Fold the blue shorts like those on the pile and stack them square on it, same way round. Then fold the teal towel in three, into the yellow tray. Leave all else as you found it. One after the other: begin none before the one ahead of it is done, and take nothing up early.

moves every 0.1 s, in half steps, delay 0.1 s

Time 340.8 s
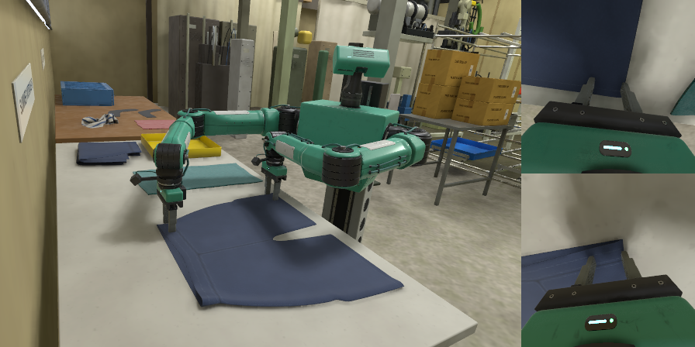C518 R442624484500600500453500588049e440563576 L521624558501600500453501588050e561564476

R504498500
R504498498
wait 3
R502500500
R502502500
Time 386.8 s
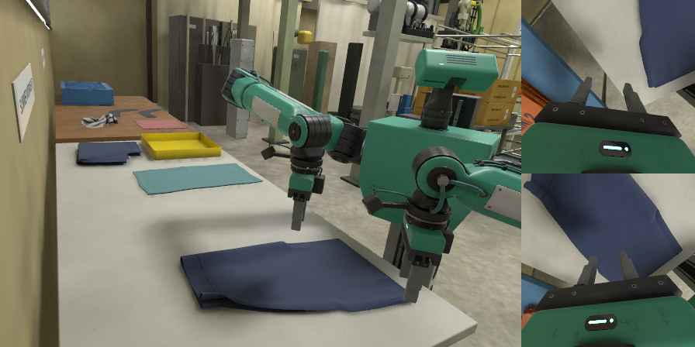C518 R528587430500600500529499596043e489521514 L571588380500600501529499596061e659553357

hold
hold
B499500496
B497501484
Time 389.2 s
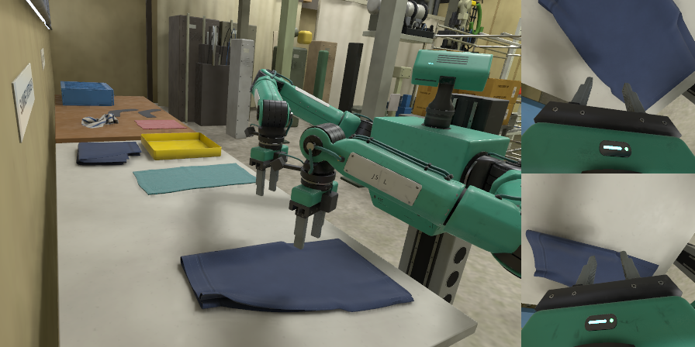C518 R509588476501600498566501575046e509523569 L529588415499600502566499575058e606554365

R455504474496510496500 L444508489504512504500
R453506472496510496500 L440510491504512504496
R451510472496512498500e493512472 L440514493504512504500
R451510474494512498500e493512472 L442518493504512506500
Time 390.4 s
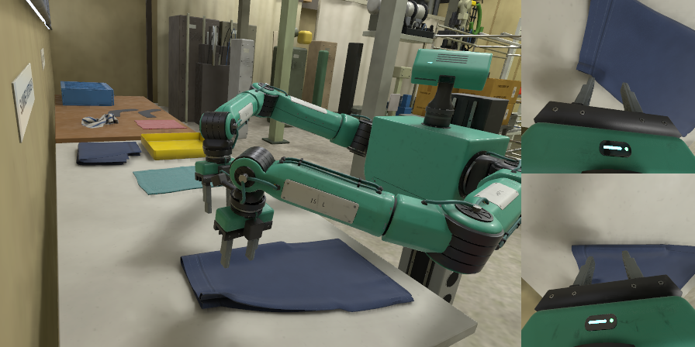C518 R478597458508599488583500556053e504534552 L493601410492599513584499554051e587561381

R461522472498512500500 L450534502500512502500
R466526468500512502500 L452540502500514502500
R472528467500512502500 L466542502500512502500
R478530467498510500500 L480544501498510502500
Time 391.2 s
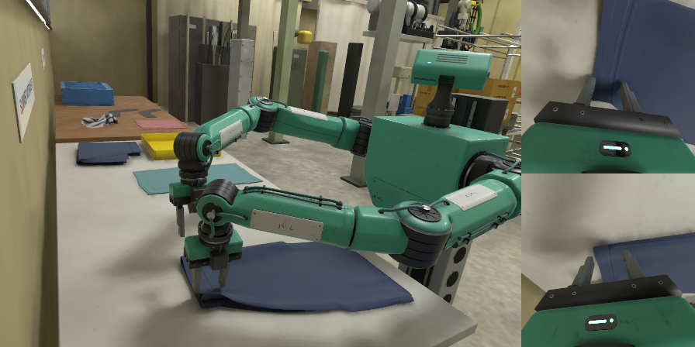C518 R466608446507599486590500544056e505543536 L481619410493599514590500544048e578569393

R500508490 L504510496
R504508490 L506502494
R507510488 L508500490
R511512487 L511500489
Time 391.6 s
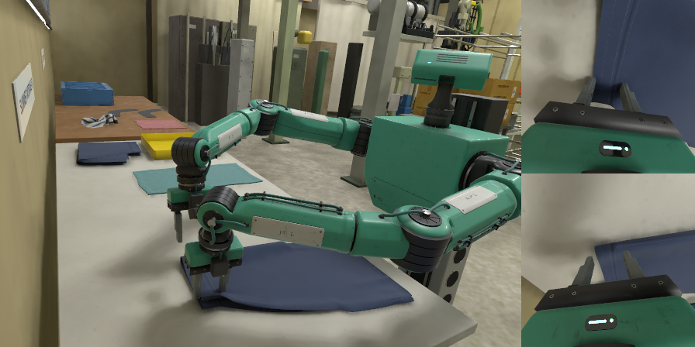C518 R466610443507599486590500543056e505545533 L482621409493599514590500544048e578570392

R511514485 L511500487
R509514484 L509500486e504494496
R509512486e507508476 L507500488e502496500
R506508490 L506498492
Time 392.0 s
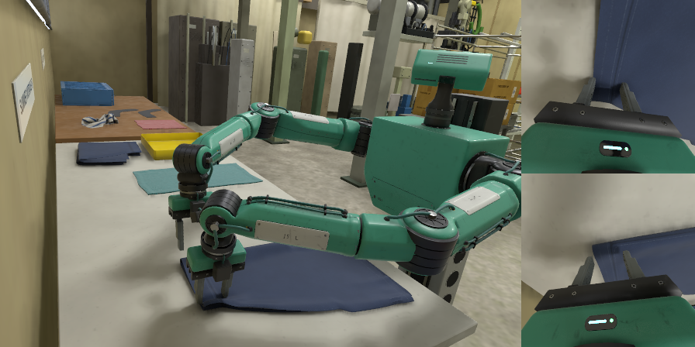C518 R468614440507599486590499543056e506546530 L483621406493599514590500544048e580569390

R504502494 L506500496
hold
hold
L502498502
hold
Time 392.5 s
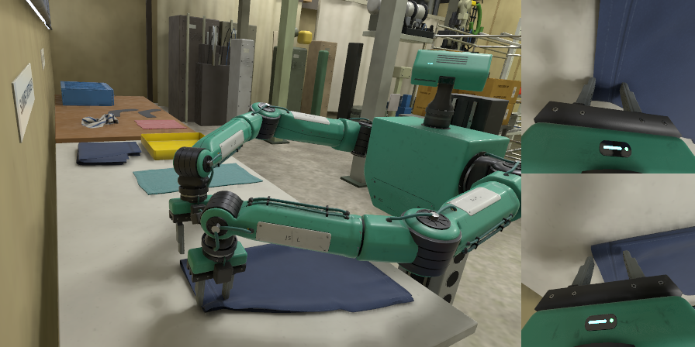C518 R468614439507599486590500543056e506546529 L483621405493599514590500544048e580569390

hold
hold
R502498502
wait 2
R504500500
R504502498 L504498500
R506506494 L504500498
R506508492 L506500496
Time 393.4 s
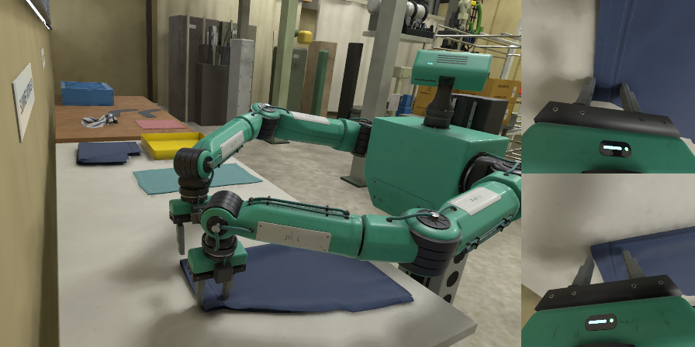C518 R469615438507599486590500543056e506547529 L483621405493599514590500544048e580569389

R506510492 L506500496
R504512494 L506500498
R504514496 L504502498
R504514500
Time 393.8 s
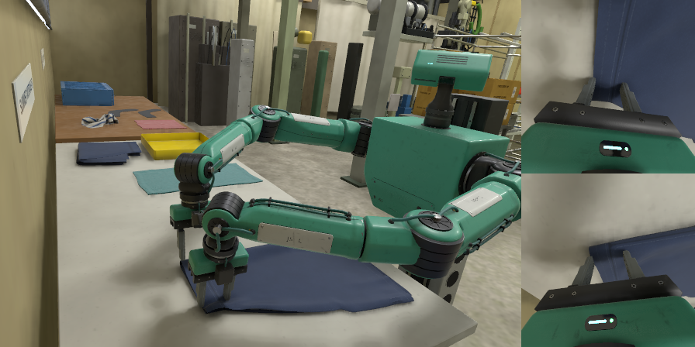C518 R469618437507599486590500543056e507549527 L484622405493599514590500544048e581570389

R502514502 L504502500
R502516502 L504504500
R502516500500500500497 L502506500
R502514500 L502508500
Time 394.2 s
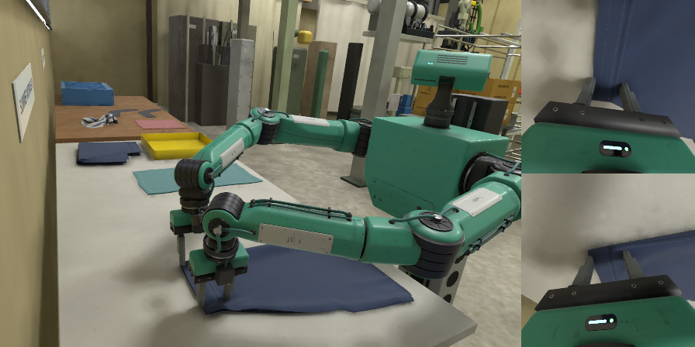C518 R469622437507599486590500543053e507551527 L484622405493599514590500544047e581570389

R502510500
R502508500
L504510500
R500504502
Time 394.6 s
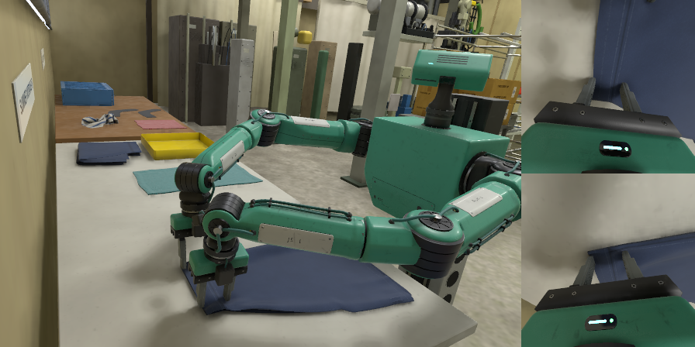C518 R470623436507599486590500543053e507551526 L484622405493599514590500544047e581570389

R500502502500500502503
R500502502
hold
R500502502500500500497
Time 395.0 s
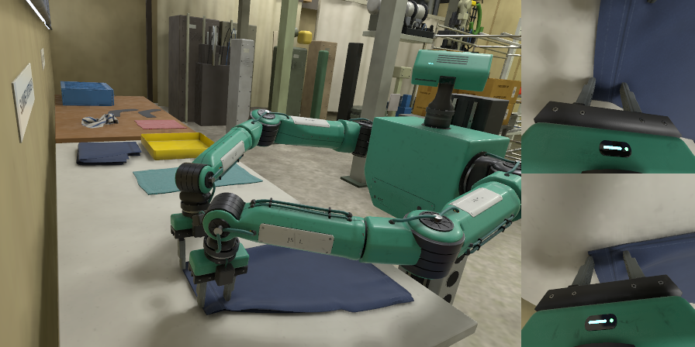C518 R470623436507599486590500543056e507551527 L484622405493599514590500544047e581570389

hold
hold
hold
R502502504500500500496 L504506500500500500495
R504502504500500500490 L506506502500500500490
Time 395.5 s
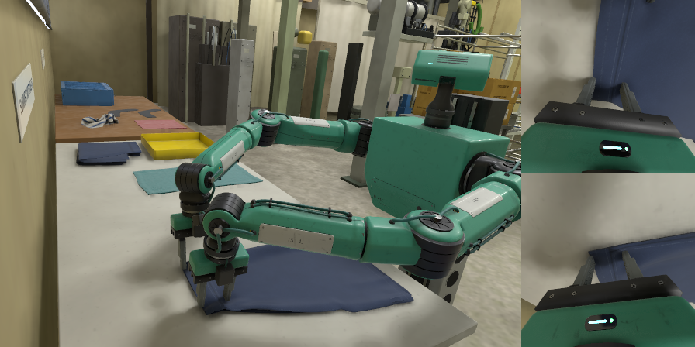C518 R470623437507599486590500543049e507551527 L484622405493599514590500544047e581570388

R506502504 L508506502
R508502504500500502493 L510506502500500498495
R508502506 L510506502
R508502506500500500494 L508506502500500500494
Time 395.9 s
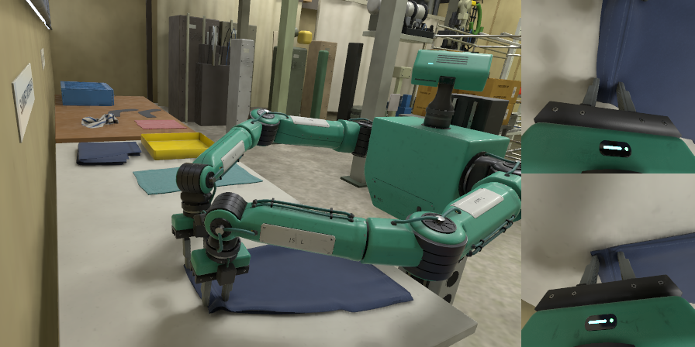C518 R471624437507599485590500543036e506551528 L485622405493599514590500544033e582570387

R508502504 L508506502
R508502504500500500494 L508506502500500498494
R508502506 L508506504
R506502506502500500493 L508508502500500500494
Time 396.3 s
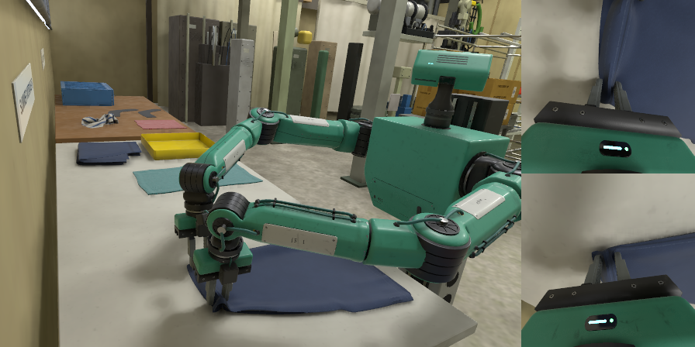C518 R472624438507599485590500543025e506550530 L486622406493599514590500543023e583570387

R506502506 L508508502
R508502504500500500493 L508508500500500500493
R508502506500500500500 L510508502
R506502506 L508510500498500498500
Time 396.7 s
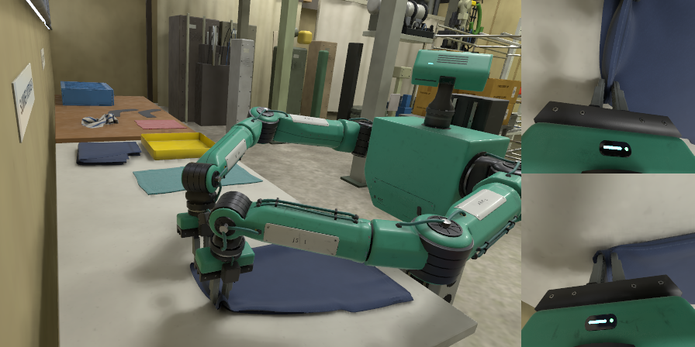C518 R473623438507599485590500543013e505550531 L487621406492599515590501543015e584571385

hold
hold
R502502504502500500494 L506510498500500498493
R502502504502500500494 L506510498500500498493
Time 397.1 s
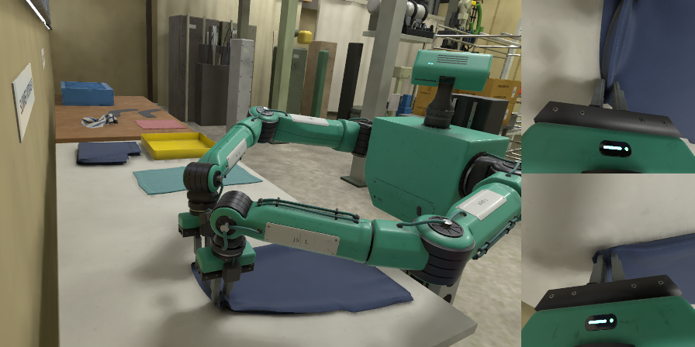C518 R474623438507599485590500543008e505550531 L487621407493599515590500543012e584571385

R502504504 L506510496498498500495
L504510496498498500495
L504510496498500498495
L504510496498500498500
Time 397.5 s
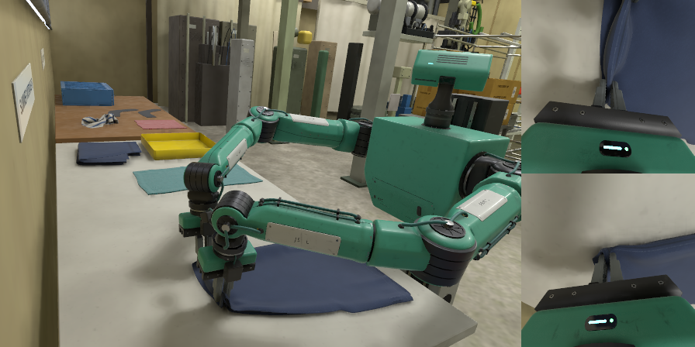C518 R474623439507599485590500543008e505550531 L488621407493599515590500543010e584571385

hold
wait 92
R502500504 L504506496
R502494506 L504500496
R504486506 L506492496
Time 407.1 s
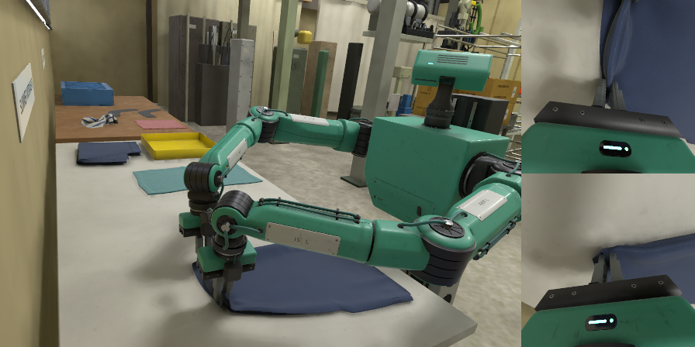C518 R474623439507599486590500543008e505549531 L488621407493599515590500543010e584571385

R506476506 L508482498
R508468508 L512472501
R509464510 L514464503
R513460513500500502500 L516458505e504480494
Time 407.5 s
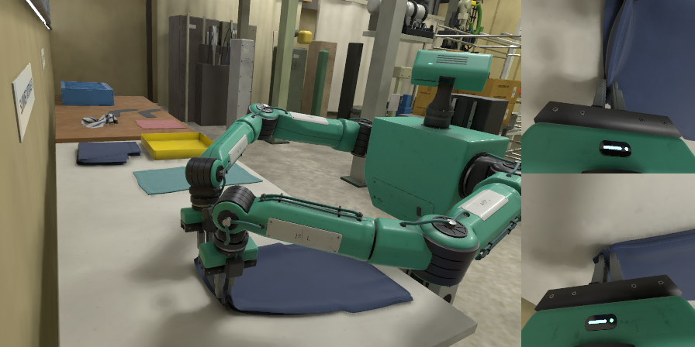C518 R476618439507599486590500544007e505546533 L489617407493599514590500543009e585569383

R519458513 L520458507498498502500e507476488
R521458513500500504500 L524458507
R525460515500502504500 L528458509498500502500
R527460517 L529460511498500502500
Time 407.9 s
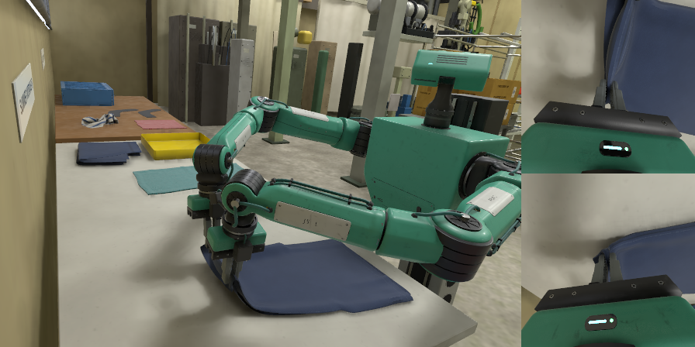C518 R480610441505599485590502544007e505540538 L493608409492599514590502543009e589564379

R529462517500500502500 L531462512498500502500
R529462517498500502500e503472520 L533462512498498502500
R531464518500500502500 L533462514498498502500
R531464520500500504500 L533464514498500502500
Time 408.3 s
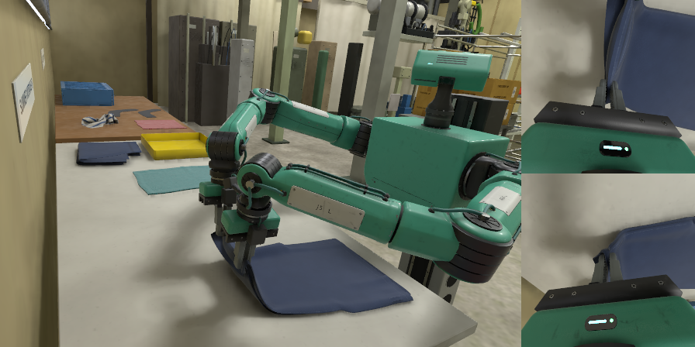C518 R486603444504599484590504543007e506533543 L499601412490599512590504543009e593561375

R529466519 L533466514500500502500
R529466519500500504500 L533466514500500502500
R529466517500500504500 L533466512498500504500
R531468518500502504500 L533466512496498504500
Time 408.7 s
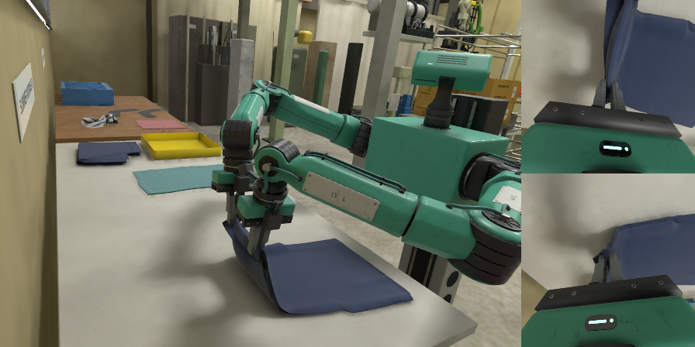C518 R492596447501599483590507544007e507528549 L506594415488598512590506543009e597559372

R531468518498502504500 L533468514498498504500e517482487
R531468520498500504500 L533468514498500502500
R531468520500500504500 L535468514498500502500
R533472520500500504500 L535470514496500504500
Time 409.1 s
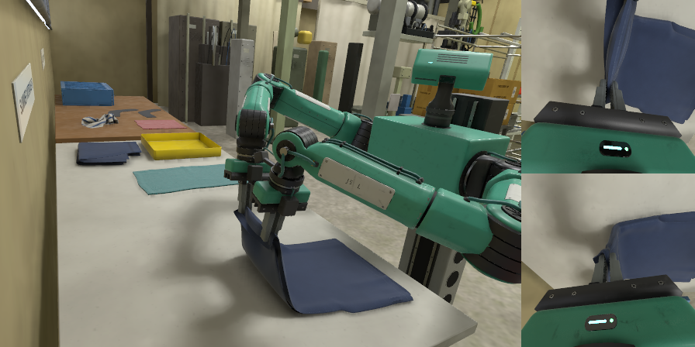C518 R499590450498598481590510543007e508523553 L512588419485598511590509543009e601556369

R531472518 L533472514
R529474517500500504500 L531474514498498502500
R525478517500500504500 L529478511498498502500
R521482515 L526482509498500504500
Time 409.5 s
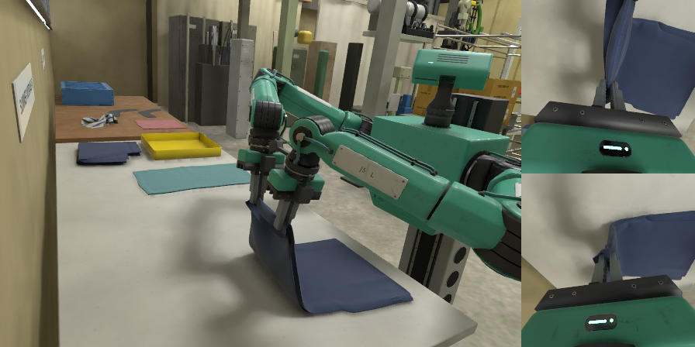C518 R505585453496598480589513544007e509520557 L519583422482598509589512543009e604554367

R517486513500502502500 L522484507
R514488509 L516488505
R510490508 L510492502
L506494500
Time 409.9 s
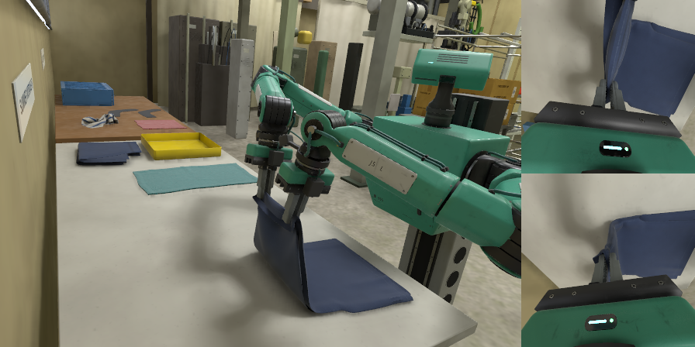C518 R508582455495598480589514543007e510518559 L523580423481598509589514543009e605553366

hold
hold
hold
hold
B496500500
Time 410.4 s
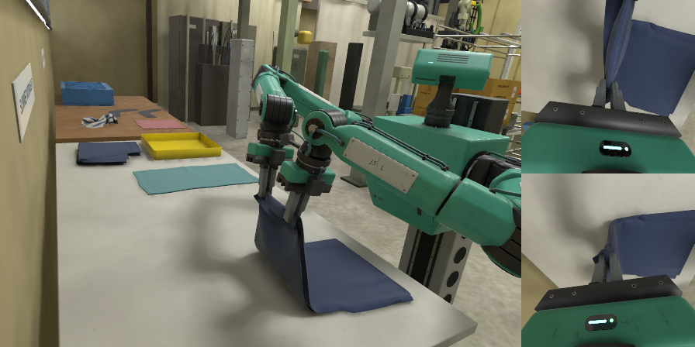C518 R509582455495598480589514543007e510518559 L523580423481598509589513543009e605553366

B485501500
R504496504500500502500 B469501499
B455502499
B447502499
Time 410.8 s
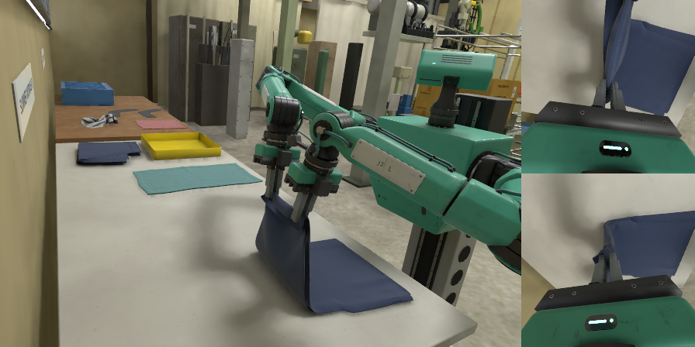C518 R519582460495598480589514543007e521518565 L533580429481598509590513542009e616553371

R504494506 B445502499
B449502500
B459502500
B473501500
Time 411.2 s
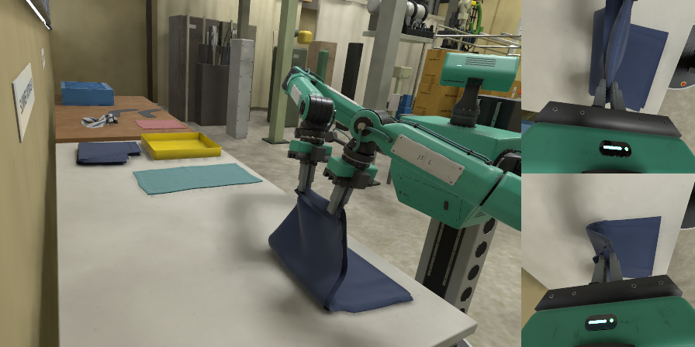C518 R539582471494598479589514543007e540518574 L553579439481598509590514542009e635553381

L498502496 B488501500
hold
hold
hold
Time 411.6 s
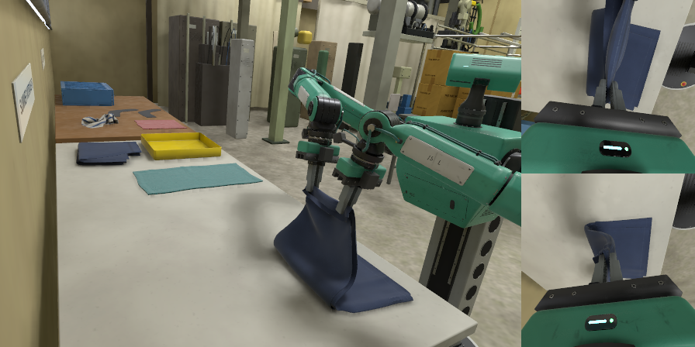C518 R541583471495598480589514543007e543518575 L555581439481598509590513542009e637553382

hold
hold
hold
hold
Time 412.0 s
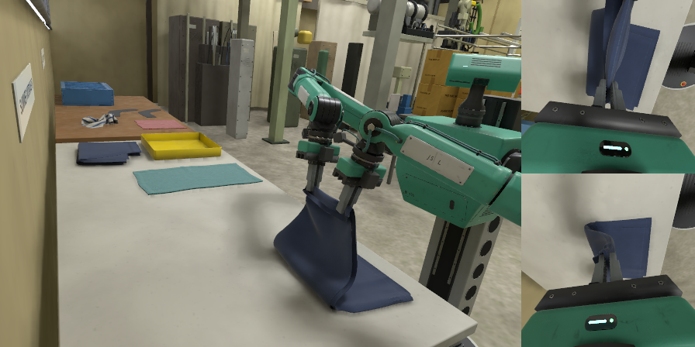C518 R542582472494598479589514543007e543518575 L556580440481598509590514542009e638553382

R502498500500500500500 L502498500500500500500
R502498502 L502498502
hold
hold
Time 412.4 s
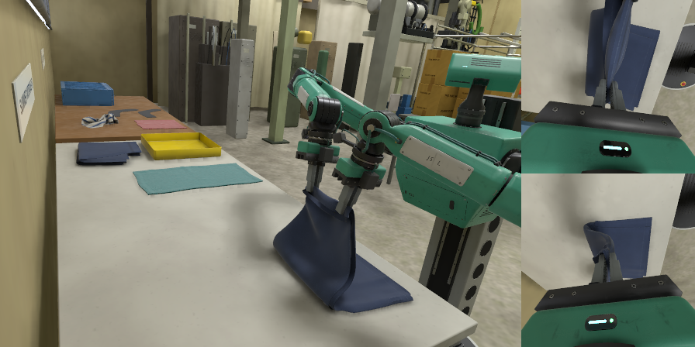C518 R542582472495598479589514543007e543518576 L555580440481598509590513542009e637553382

hold
hold
hold
hold
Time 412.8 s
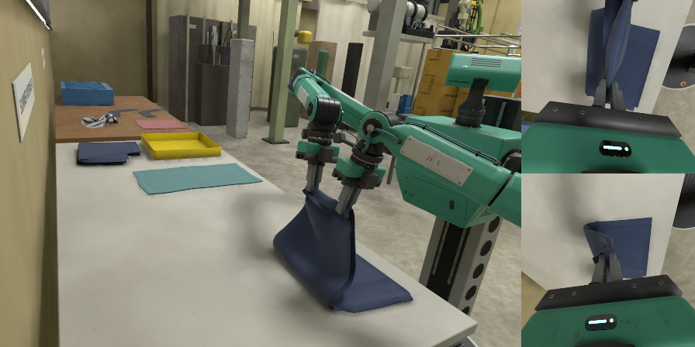C518 R541582472495598479589514543007e543518576 L555580440481598509590513542009e637553382

hold
R506500504 L506500502
R510502506500500502500 L510502504498500502500
R514506509498500504500 L516506507498500504500
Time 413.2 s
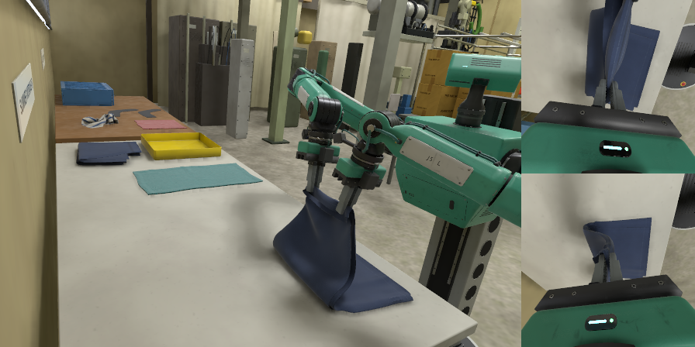C518 R542583472494598479589514543007e543518576 L556581440481598509590514542009e638553382

R517510511498500504500 L521510511498498504500
R521514513498500506500 L525514513498498506500
R523518515498500506500 L527516513496498506500
R529522519498498508500 L533520518496498506500
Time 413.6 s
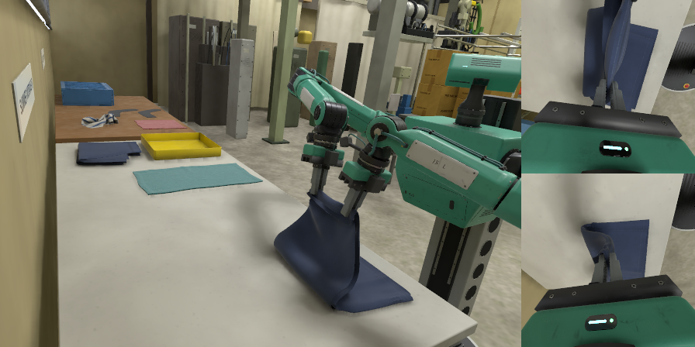C518 R546586474491597477588519543007e543518578 L561584443477597507588518543009e641555380

R531524520498498508500 L535524520496498508500
R531526520498498508500 L535526518496498508500
R529526519498498508500 L535526518496498508500
R529526519498500508500e502496504 L535528518496500508500
